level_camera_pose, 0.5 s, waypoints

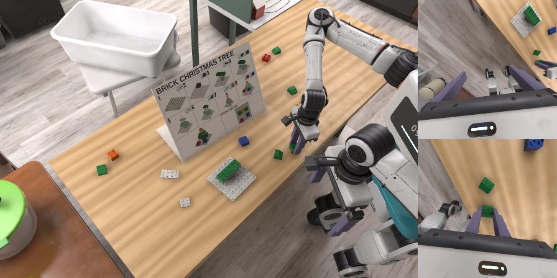R 324 981 655, 0 100 0, -23 0 97, 31. L 281 712 307, 0 100 0, -13 0 99, 128. Base. Camera 1001, 0 82 58, 100 0 0
R581745414500600500477500597031 L570678327500600500487500599128 B500500500

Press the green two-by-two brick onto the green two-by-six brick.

R579740413500600500476500597000
